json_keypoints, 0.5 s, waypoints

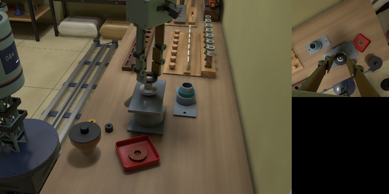R 831 -314 199, -2 1 -100, -56 -83 0, 54. Camera 940 -1075 637, -13 81 -57, 99 16 1
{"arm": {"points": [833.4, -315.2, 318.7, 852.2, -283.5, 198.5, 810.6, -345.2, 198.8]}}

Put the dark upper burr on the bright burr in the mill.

{"arm": {"points": [832.0, -314.8, 307.1, 849.5, -287.6, 187.1, 813.3, -341.3, 187.2]}}
